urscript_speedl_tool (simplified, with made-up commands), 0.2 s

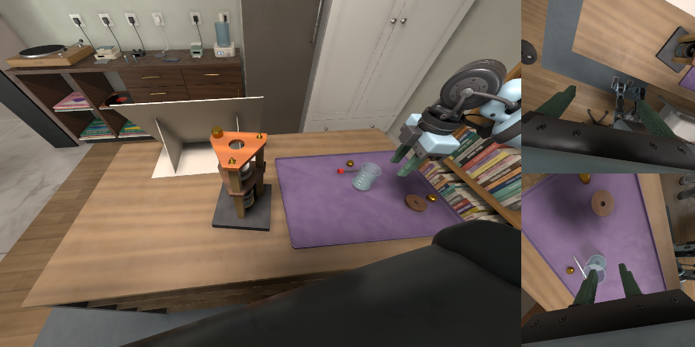R 375 342 319, 0 100 0, -11 0 -99, 38. L -343 121 45, 0 100 0, 97 0 26, 110. Base. Camera 503, 0 76 65, 100 0 0

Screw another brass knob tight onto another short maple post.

right: speedl(in_tool([0.208, -0.015, 0.116, -0.01, -0.01, -0.53]), a=5)
right: rq_move(166)
left: speedl(in_tool([0.000, 0.000, 0.000, 0.00, 0.00, 0.00]), a=5)
left: rq_move(0)
set_base([0.000, 0.000, 0.00])
